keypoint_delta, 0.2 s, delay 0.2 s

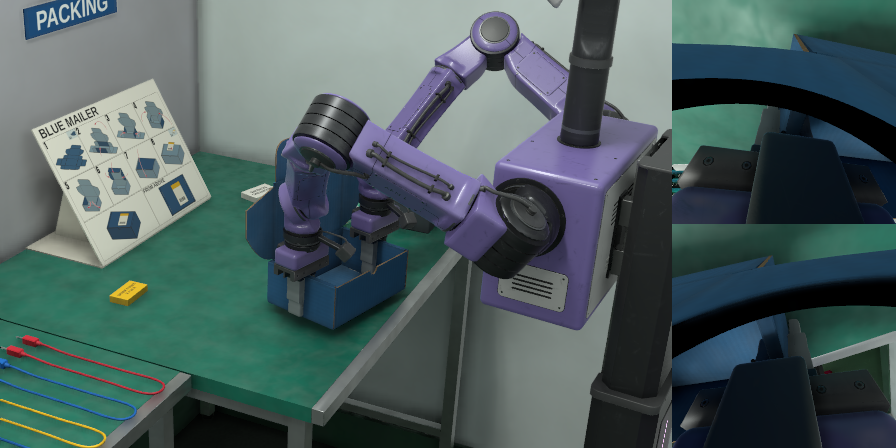R 105 892 1827, -1 100 1, 63 0 78, 13. L -31 893 1660, -1 100 0, 63 0 78, 13. Base. Camera 929, 2 40 92, 100 -4 0

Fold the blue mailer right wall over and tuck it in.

R494504503507500504501500496 L495502502500501498505501506 B594498469
